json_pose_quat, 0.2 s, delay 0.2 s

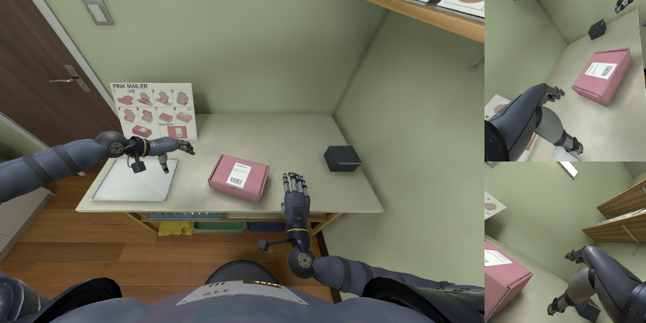R 398 -153 933, 82 -5 -58, 57 -4 82, 96, tips 15 -12 123, 21 101 126, 4 106 125, -13 106 122, -28 105 102. L 512 242 957, 11 -13 -99, -66 74 -17, 96, tips 15 12 123, 21 -105 124, 4 -107 125, -12 -107 121, -28 -104 102. Base. Head 0 52. Camera 125 0 1449, 62 0 -79, 0 -100 0
{"right": {"position": [0.398, -0.153, 0.933], "rotation": [0.333, 0.648, 0.607, 0.318], "gripper": 0.096, "thumb": [0.015, -0.012, 0.123], "index": [0.021, 0.101, 0.126], "middle": [0.004, 0.106, 0.125], "ring": [-0.013, 0.106, 0.122], "little": [-0.028, 0.105, 0.102]}, "left": {"position": [0.512, 0.242, 0.957], "rotation": [0.031, -0.355, 0.931, -0.080], "gripper": 0.096, "thumb": [0.015, 0.012, 0.123], "index": [0.021, -0.105, 0.124], "middle": [0.004, -0.107, 0.125], "ring": [-0.012, -0.107, 0.121], "little": [-0.028, -0.104, 0.102]}, "base": [0.000, 0.000, 0.000], "head": [-0.001, 0.907]}

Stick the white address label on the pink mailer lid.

{"done": true}
